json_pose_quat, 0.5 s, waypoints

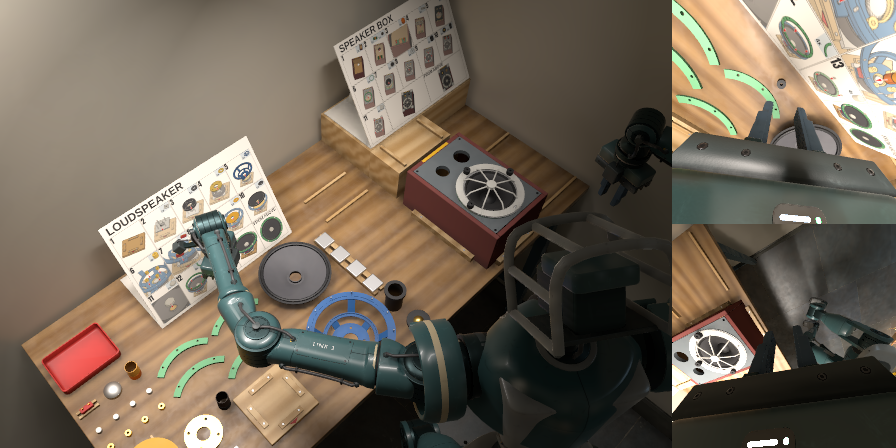R 409 -271 313, -1 -1 -100, -92 -40 1, 26. L 448 604 102, 1 -2 -100, 94 -34 2, 31. Base. Camera -392 448 1430, 58 -8 -81, -14 -99 0
{"right": {"position": [0.409, -0.271, 0.313], "rotation": [0.006, 0.836, -0.548, -0.002], "gripper": 0.026}, "left": {"position": [0.448, 0.604, 0.102], "rotation": [0.011, 0.820, 0.572, -0.001], "gripper": 0.031}, "base": [0.000, 0.000, 0.000]}

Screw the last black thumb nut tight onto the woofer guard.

{"right": {"position": [0.409, -0.272, 0.313]}, "left": {"position": [0.446, 0.616, 0.026], "rotation": [0.008, 0.769, 0.639, 0.003]}}
